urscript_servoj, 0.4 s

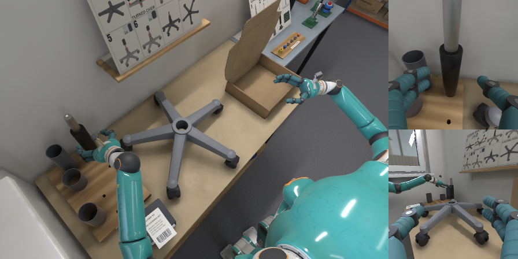R joints 18 57 14 107 141 -54 20, 470 -259 273, 40 91 9, 92 -40 0, 95, tips 0 -57 146, 12 55 147, -12 55 147. L joints 52 63 -15 93 25 -61 136, 697 456 212, 84 26 -47, 29 -96 -1, 77, tips 0 48 145, 12 -46 147, -12 -46 146. Torso joints 437. Base. Camera 205 408 943, 39 -33 -86, -57 -82 6
servoj([0.3078, 0.9881, 0.2391, 1.8741, 2.4649, -0.9507, 0.3480]) # right
rq_move(64) # right
set_thumb([0.000, -0.057, 0.146]) # right
set_index([0.012, 0.055, 0.147]) # right
set_middle([-0.012, 0.055, 0.147]) # right
servoj([0.8993, 1.0981, -0.2642, 1.6256, 0.4422, -1.0730, 2.3816]) # left
rq_move(100) # left
set_thumb([0.000, 0.048, 0.145]) # left
set_index([0.012, -0.046, 0.147]) # left
set_middle([-0.012, -0.046, 0.146]) # left
set_torso([0.437])
set_base([0.000, 0.000, 0.0000])

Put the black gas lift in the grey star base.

servoj([0.3088, 0.9881, 0.2385, 1.8732, 2.4649, -0.9510, 0.3477]) # right
rq_move(63) # right
servoj([0.9131, 1.0866, -0.2681, 1.5856, 0.4443, -1.0536, 2.3664]) # left
rq_move(115) # left
set_thumb([0.000, 0.044, 0.145]) # left
set_index([0.012, -0.041, 0.147]) # left
set_middle([-0.012, -0.041, 0.146]) # left
set_base([0.000, 0.000, 0.0003])
